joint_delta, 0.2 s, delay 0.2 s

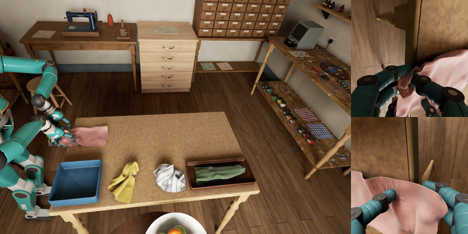R joints 76 43 -84 112 -130 69 92, 439 -47 6, 35 14 -93, -93 1 -35, 39, tips 0 -29 145, 12 27 147, -12 27 147. L joints 68 42 -76 120 -141 79 94, 419 45 20, 44 -15 -88, 89 1 45, 0, tips 0 5 143, 12 -6 145, -12 -6 145. Torso joints 484. Base. Camera 896 -891 1000, 14 71 -69, 99 -13 7

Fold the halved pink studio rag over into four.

R507495505473545495469510t500492500i500504500m500503500 L500500500500500500500501t500485492i500513494m500513494 B500500500
